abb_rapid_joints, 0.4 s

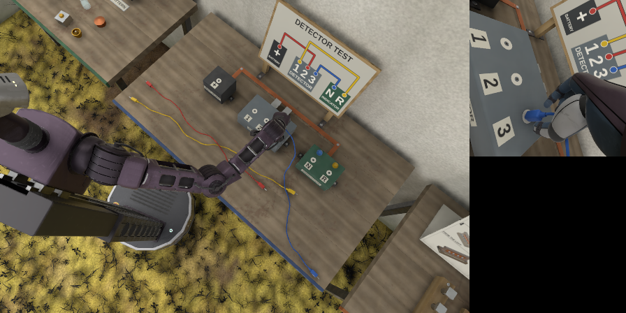R joints 19 50 8 65 53 -59 -42, 491 -548 119, 4 -27 -96, 98 18 -1, 15, tips 12 20 104, 13 59 105, 5 36 61, -8 33 55, -18 34 47. Torso joints 769. Base. Camera 24 -537 1204, 25 10 -96, 38 -92 1
MoveAbsJ [18.6,50.2,8.3,65.4,53.3,-59.4,-42.3], vmax, fine, tool0;
g_MoveTo 14.7;
Set_thumb [12.1,20.4,104.2];
Set_index [12.7,58.9,104.9];
Set_middle [5.4,36.3,61.3];
Set_ring [-8.1,33.4,55.0];
Set_little [-18.2,33.6,47.5];
Set_torso [768.7];
Set_base [0.0,0.0,0.0];

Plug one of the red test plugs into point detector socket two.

MoveAbsJ [15.6,50.9,9.2,73.7,51.5,-62.6,-35.8], vmax, fine, tool0;
g_MoveTo 15.7;
Set_thumb [12.1,20.3,104.4];
Set_index [12.8,58.8,105.0];
Set_middle [5.4,36.3,61.9];
Set_ring [-8.2,33.7,54.7];
Set_little [-17.2,32.7,49.6];
Set_base [0.0,0.2,0.0];
